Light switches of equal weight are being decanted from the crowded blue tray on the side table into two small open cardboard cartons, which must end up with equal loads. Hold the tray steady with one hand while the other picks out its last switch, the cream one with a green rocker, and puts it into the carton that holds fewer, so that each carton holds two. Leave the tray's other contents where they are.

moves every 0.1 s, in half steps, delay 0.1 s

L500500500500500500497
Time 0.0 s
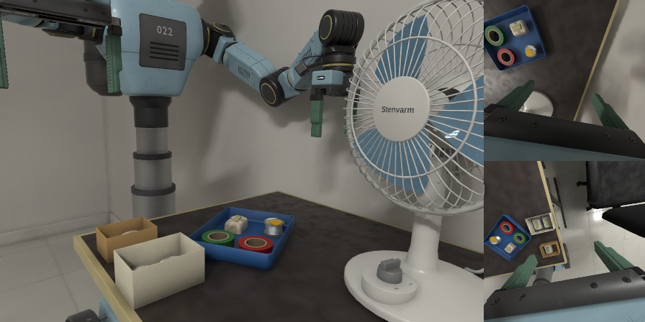C510 R446495347500600500422500437110e378450377 L551515417500600500578500563110e529485484

R504504504500502500500 L498502498500496502500
R509510511502506500494 L494508496500488506492
R517520519504510500500 L487514491497476512500
R524530528506514500494 L479520486497466518491
R534538536508520503500 L475526482496458522500
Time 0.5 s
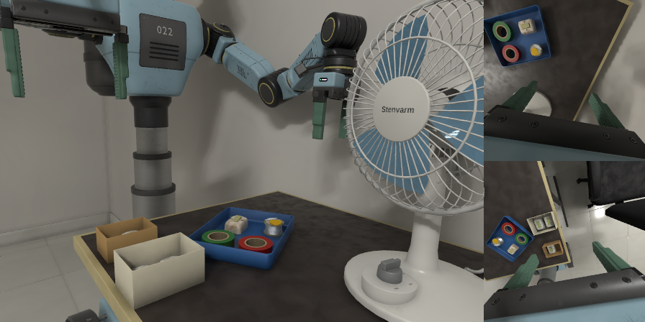C510 R450499351500600503418502443098e380452376 L548518416491600498565507575091e527486483

R541546545510526503493 L475528480496454526492
R545552551512528501500 L473528478494452526500
R547554551512528501494 L473528478494452526491
R547552551510528503500 L473528480496452526500
R547552551510528503493 L475526478496452526492
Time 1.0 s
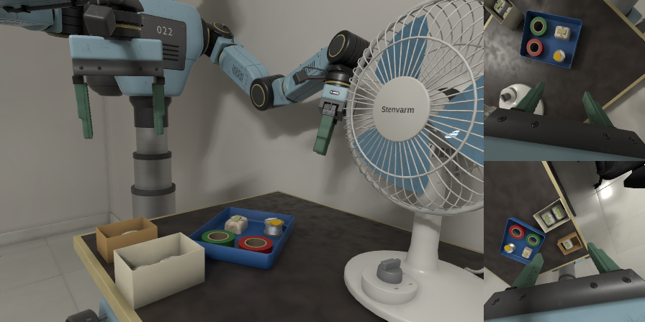C510 R461512363500599512407504464085e388458377 L542525410472595487527521594074e522489481

R547554551512528501500 L475526478496452524500
R547554551512530501494 L476526476494452524491
R547552551510530501500 L476526476494452526500
R548552554510528501494 L478528476496452526492
R549554552512528501500 L478528476496452526500
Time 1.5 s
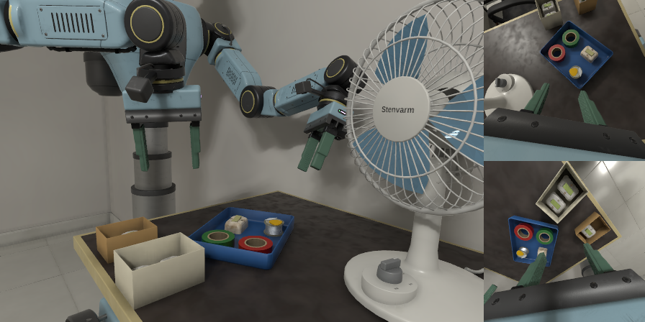C510 R474526378503597522401505491067e398467380 L535532404460586467476525594050e515496482

R547554549512528501494 L478526476494452526491
R547552549510526501500 L479526479494452524500
R549552552508526503495 L479528479496452524492
R549552552508526503500 L478532474496452526500
R547550549510524501497 L480538475494452526492e453526511
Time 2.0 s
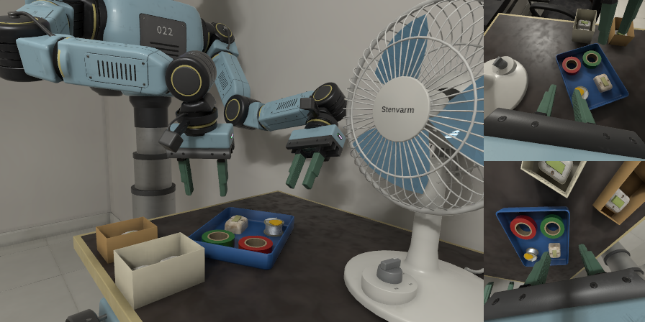C510 R489543393508595531402502520055e411479388 L528541397462573444428515568032e501506484

R541546545508520499500 L480542475494454524500e462528521
R535540539506516500500 L478546474496456522497e472526526
R528530528504512500500 L481540479497464518500e477518518
R519520519502508500500 L487530487497476514500e483512513
R509512509 L493516491497486508500e493506510
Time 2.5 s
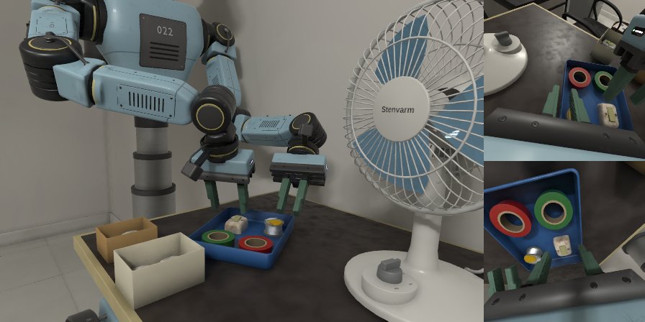C510 R497552402512593535406500533052e418484393 L524551391472565430408502539021e494511488

hold
hold
R500500500 L500500500
hold
R502506502502502500500 L496508494
R506516506 L493524483500498500500
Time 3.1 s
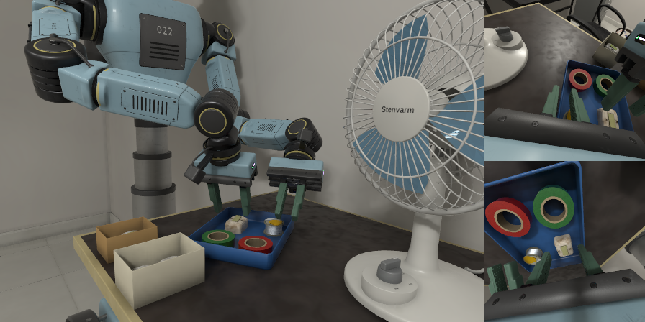C510 R498553403513593535406500534052e419485395 L523553390473564428406500535021e493511490

R506526506 L491532479
R504530506 L493534481500500500479
R504528506 L497524488500500500500
R504526504
R502518504
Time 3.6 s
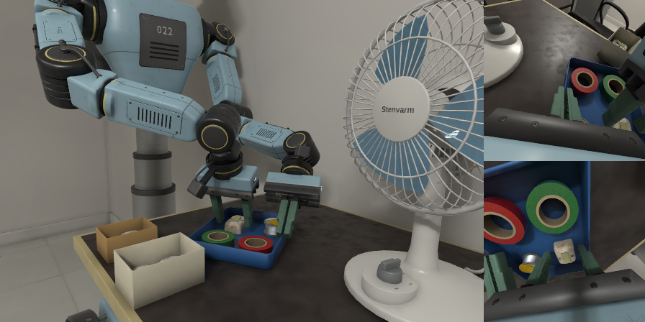C510 R499561405513593536406500535052e422488398 L521560386473564428406500534002e495509486

hold
hold
R500500500500502498481
hold
R498500500500500500500
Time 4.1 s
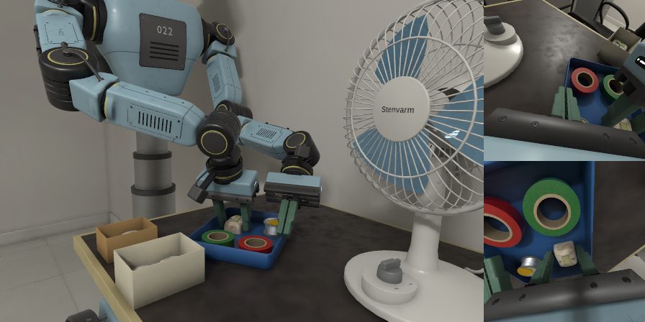C510 R499562405514592535407501535038e422488399 L521560386473564428406500535002e495509486

hold
hold
R500500500500500500494
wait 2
R498482496498498502500
R497460490496494502500
R491430483490488501500
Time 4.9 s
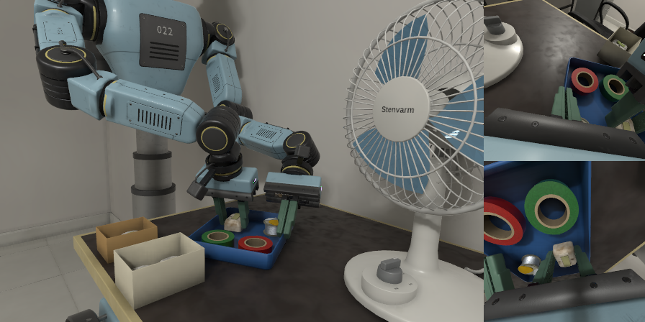C510 R499558404512593534406500533038e421486397 L521560386473564428406500535002e495509486

R480414477484480505500
R460432471477470506500
R444462470471462508500
R434482471467458510500
R434490471465456510500
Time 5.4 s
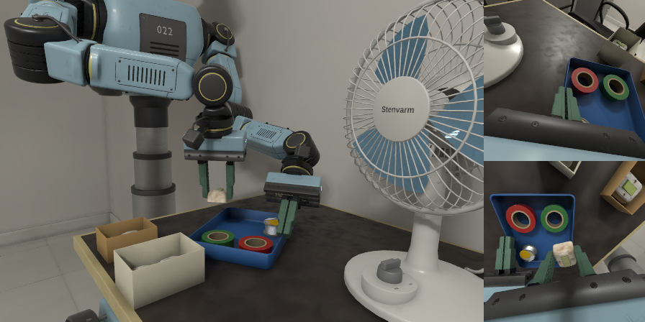C510 R489543397501599516400500508038e415477389 L521560386473564428406500535002e495509486

R434496471467456510500
R434496469467458510500
R434496469467458510500
R434496469465458510500
R432496469465458510500
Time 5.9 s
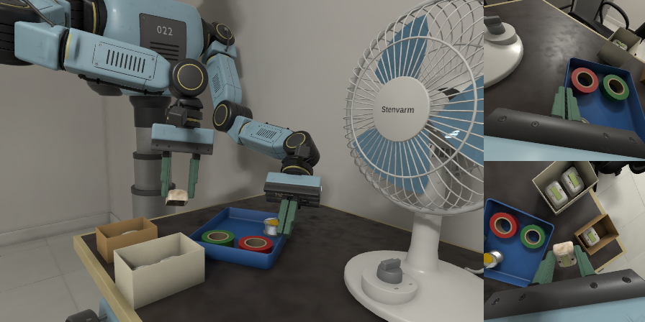C510 R469542388493597478407486466038e402469382 L521560386473564428406500535002e495509486

R430498469467458508500
R430500469469460508500
R434500471471464508500
R451500479477474506500
R469500488486484505500
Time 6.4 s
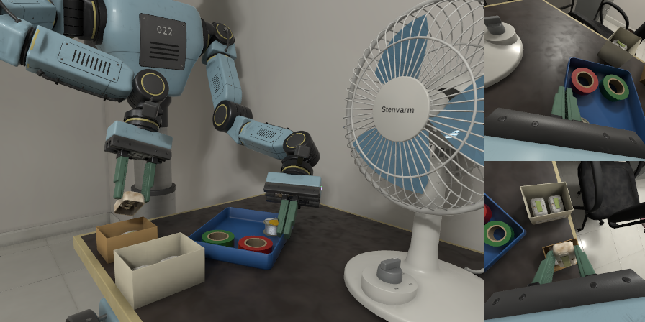C510 R451541381499587450425467443038e389466379 L521560386474564428406500534002e495509486

R486500495494492502500
R496500498
R500500498500500500500
R500500500
R500502500
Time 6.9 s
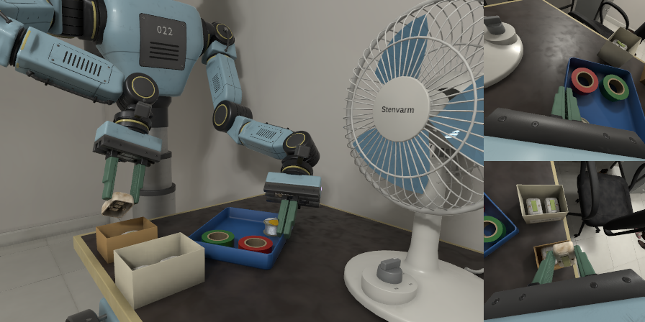C510 R449541380500585448427464441038e387465379 L521560386473564428406500534002e494509486

R500514500
R500526498500500502500
R500530500
R500530502
R502530502
